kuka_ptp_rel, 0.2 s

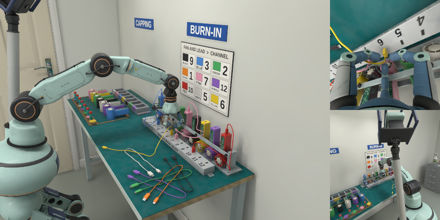R joints 13 48 56 0 66 -43, 613 -161 77, -1 -5 -100, 86 50 -3, 24, tips 0 -20 133, 17 10 132, -17 10 133. Torso joints 208. Base. Camera -39 -1264 683, 45 81 -37, 87 -49 -1

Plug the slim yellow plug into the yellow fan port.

PTP_REL {A1 -0.23, A2 -5.71, A3 6.36, A4 -0.04, A5 -0.66, A6 0.25}
